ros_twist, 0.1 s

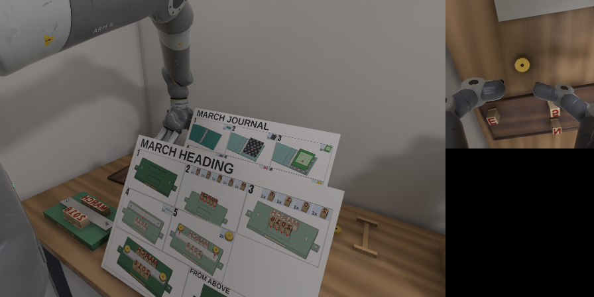R 642 358 878, 0 0 -100, -100 -3 0, 34, tips 0 -30 158, 30 125 157, 0 27 160, -30 125 157. Base. Camera 159 -292 1265, 67 62 -42, 69 -73 2

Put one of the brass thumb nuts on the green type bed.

twist: {linear: {x: -0.024, y: -0.006, z: -0.074}, angular: {x: 0.00, y: 0.00, z: 0.00}}
gripper: {position: 0.034}
thumb: {thumb_x: 0.000, thumb_y: 0.000, thumb_z: 0.000}
index: {index_x: 0.000, index_y: 0.000, index_z: 0.000}
middle: {middle_x: 0.000, middle_y: 0.000, middle_z: 0.000}
ring: {ring_x: 0.000, ring_y: 0.000, ring_z: 0.000}
cmd_vel: {linear: {x: 0.000, y: 0.000}, angular: {z: 0.00}}
